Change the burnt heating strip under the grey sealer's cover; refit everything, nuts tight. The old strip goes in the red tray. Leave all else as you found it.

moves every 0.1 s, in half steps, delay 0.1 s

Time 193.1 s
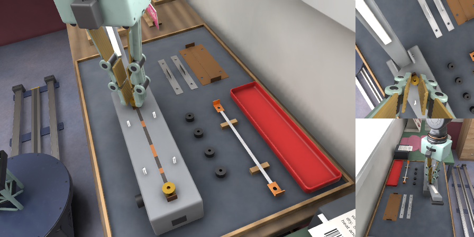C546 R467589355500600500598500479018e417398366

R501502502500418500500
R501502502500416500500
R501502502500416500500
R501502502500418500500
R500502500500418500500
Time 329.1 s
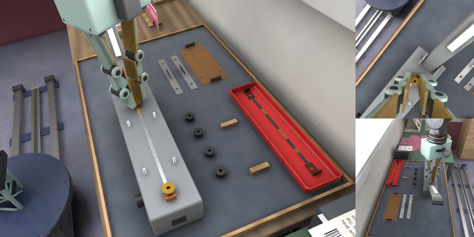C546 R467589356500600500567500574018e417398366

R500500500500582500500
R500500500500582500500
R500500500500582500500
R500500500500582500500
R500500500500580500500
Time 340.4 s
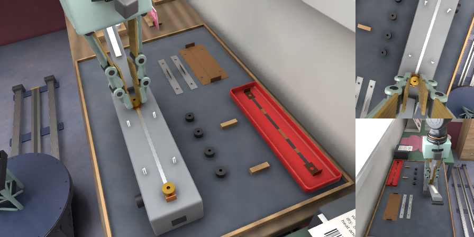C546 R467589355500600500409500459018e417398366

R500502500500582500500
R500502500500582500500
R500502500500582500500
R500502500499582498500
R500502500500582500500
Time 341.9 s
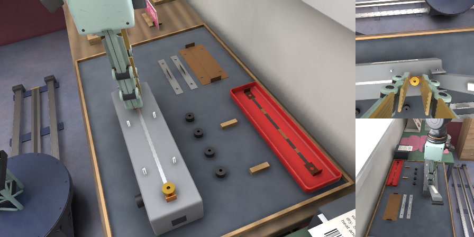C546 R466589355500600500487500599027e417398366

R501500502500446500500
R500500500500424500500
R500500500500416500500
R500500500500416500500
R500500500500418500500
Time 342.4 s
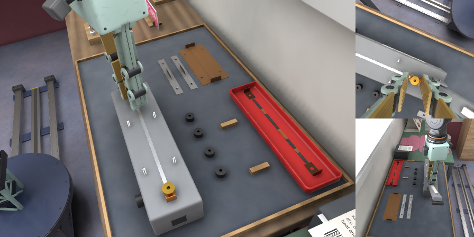C546 R467589356500600500437500577028e417398366

R499500498500418500500
R500500500500418500500
R500500500500418500500
R500500500500418500500
R500500500500420500500
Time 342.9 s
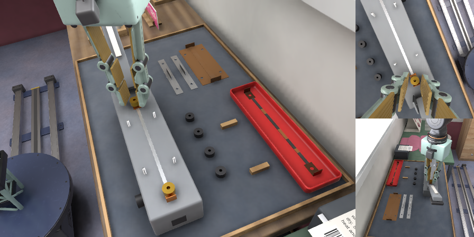C546 R467589355500600500401500512028e417398366

R500500500500420500500
R500500500500418500500
R500500500500418500500
R500500500500420500500
R500500500500418500500
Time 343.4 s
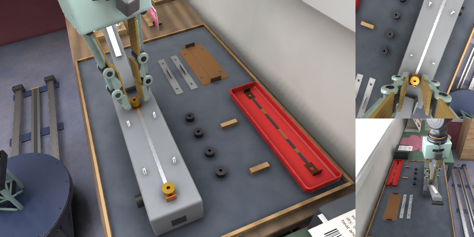C546 R467589355500600500419500441028e417398366

R500500500500418500500
R500500500500420500500
R500500500498420501500
R500500500498418501500
R500500500501418502500
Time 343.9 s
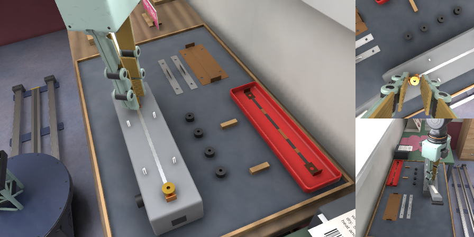C546 R467589355500600500481500402028e417398366

R499500498501418502500
R500500500500418500500
R501500502500420500500
R500500500500420500500
R500500500500418500500
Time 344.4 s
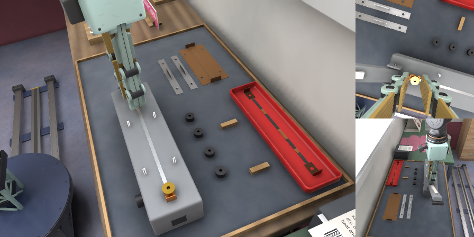C546 R467589356500600500547500412028e417398366

R500500500500418500500
R500500500500420500500
R500500500500420500500
R500500500500418500500
R500502500500418500500
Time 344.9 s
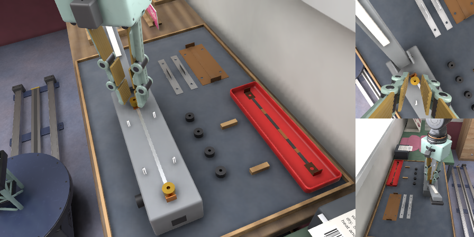C546 R467589356500600500597500475028e417398366

R500504500500434500500
R500502500500466500500
hold
hold
R500500500500500500472
hold
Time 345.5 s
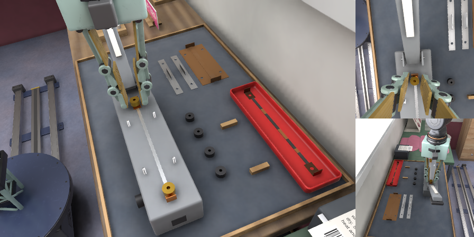C546 R467590356500600500599500513028e418398366

hold
hold
hold
hold
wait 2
R500500500500536500500
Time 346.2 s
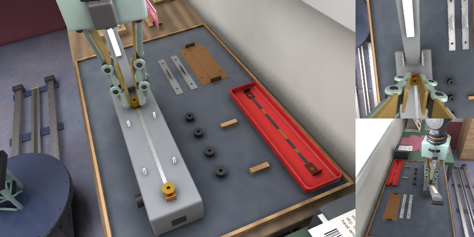C546 R467590356500600500599500514018e418398366

R500500500500570500500
R500500500499584498500
R500500500498584497500
R500500500499584498500
R500502500500584500500
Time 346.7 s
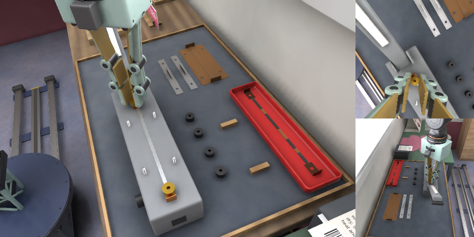C546 R467589356500600500591500459018e417398366

R500502500498584501500
R500502500497584499500
R500502500500584500500
R500502500500584500500
R500502500498584501500
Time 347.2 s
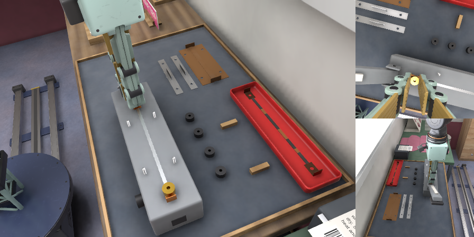C546 R467589355500600500537500407018e417398366

R500502500500582500500
R500502500499582498500
R500502500499584498500
R500502500498582501500
R500502500500576500500
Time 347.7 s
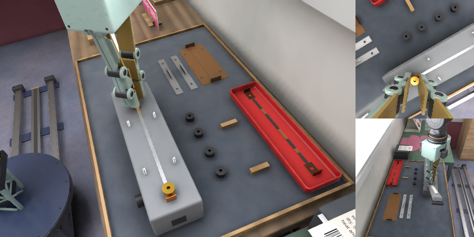C546 R467589355500600500461500408018e417398366

R500502500500568500500
R500502500500566500500
R500502500500566500500
R500502500500566500500
R500502500500564500500
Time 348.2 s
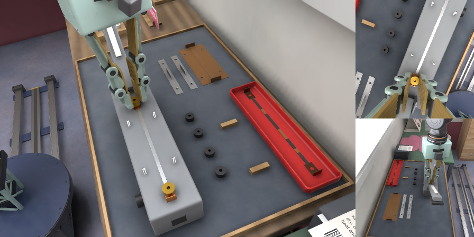C546 R467589355500600500414500450018e417398366

R500502500500566500500
R500502500500568500500
R500502500500566500500
R500502500500566500500
R500502500499566498500
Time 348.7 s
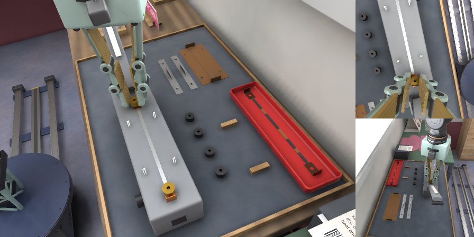C546 R467590355499600500400499507019e417398366

R500502500497566499500
R500502500498564501500
R501502502500564500500
R500502500499564498500
R500502500499562498500
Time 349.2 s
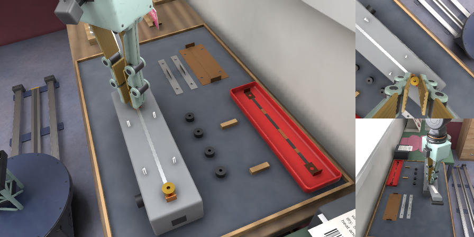C546 R467589355499600500418499557018e417398366

R500502500500540500500
hold
R501502502500502500500
hold
hold
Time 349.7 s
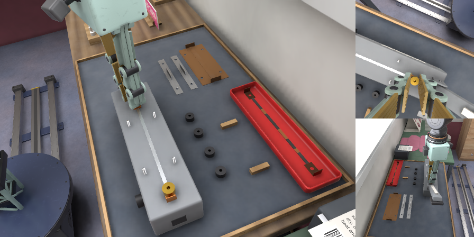C546 R466589355500600500443500582018e417398366

R500500500
hold
hold
hold
R500500500500500500510
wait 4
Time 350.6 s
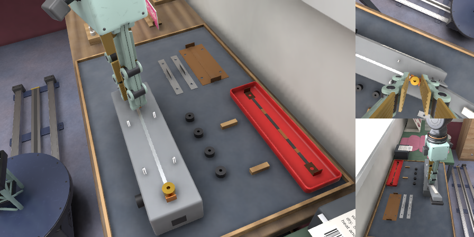C546 R467589355500600500443500582028e417398366

hold
R500490500
R501478502500498500500
R501470502500484500500
R505474501500468500514
R519484505500450500500
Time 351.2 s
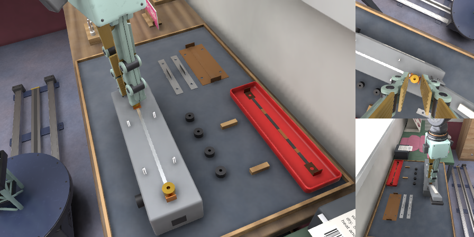C546 R467585356500600500440500580028e415396367

R534492510500436500500
R546498514501426502500
R547498516501422502500
R553500517500420500500
R553502517499420498500
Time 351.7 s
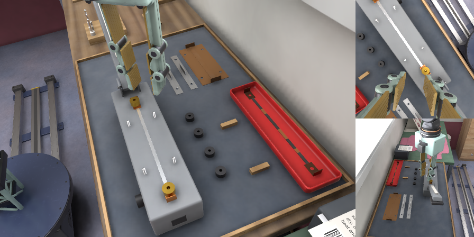C546 R475583358499600500405499533042e417397369

R552502516501420497500
R552500516501420497500
R552500516502420499500
R553502517502420499500
R552500516501420497500
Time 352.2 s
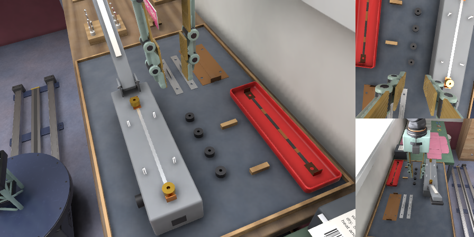C546 R489583363499600500408499460042e423402373

R552500516501422497500
R550500517501422497500
R550500517501420497500
R549500519501420497500
R546502521501422497500
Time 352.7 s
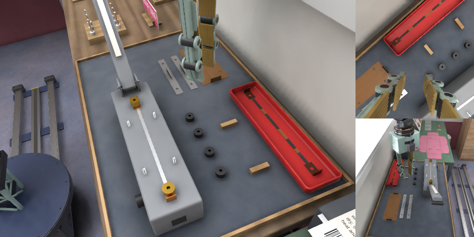C546 R503583367499600500459499409042e428408376

R536502525502422499500
R526500531502420499500
R517500536501420497500
R509502541501420497500
R500500547499422498500
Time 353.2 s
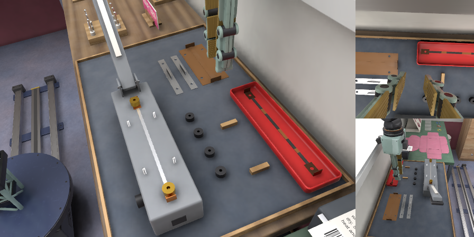C546 R511583374499600500531500405042e432412380

R495502550500422500500
R493506546502422499500
R492514537502420499500
R493524527502420499500
R496534521501422502500
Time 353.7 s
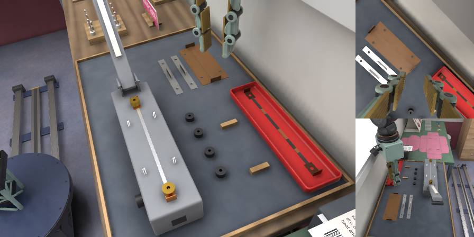C546 R511585386500600499587500451042e433412388

R499544510501422502500
R500548504502422499500
R500544500502432499500
R500538500502446499500
R500530500500466500500
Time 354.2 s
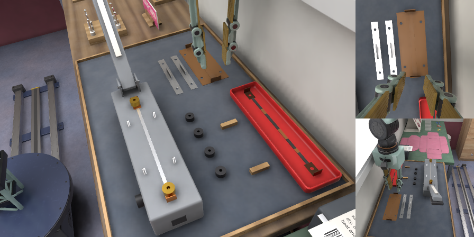C546 R510596389499600500598501518042e438418389

R497520499500486500500
R500510500
R500502500
hold
hold
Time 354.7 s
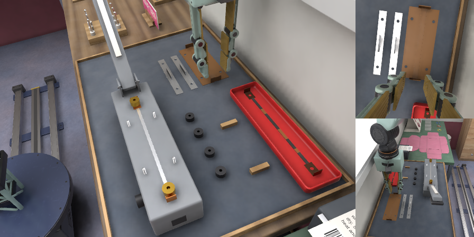C546 R510600389499600500594501533042e440421389

hold
R500514500
R500528500500498500500
R501534502
R501526502
R500514500
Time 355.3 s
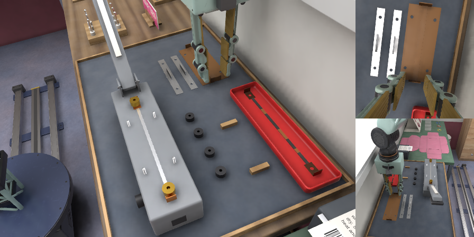C546 R510605389499600500594501534042e442424389

hold
hold
R500500500499500498460
R500500500500500500460
R500500500500500500460
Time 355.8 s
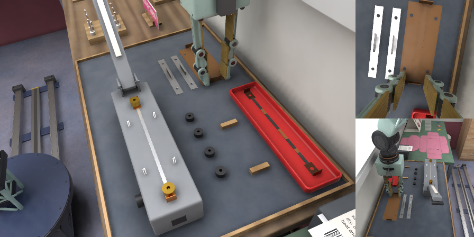C546 R510607389500600500594501534042e443425389

R500500500500500500465
hold
hold
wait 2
R500486500
R502470499
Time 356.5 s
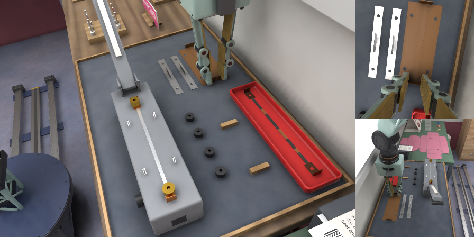C546 R510606389499600500594501534027e443425389

R500446500
R500432500
R501416495
R505416485
R510436463
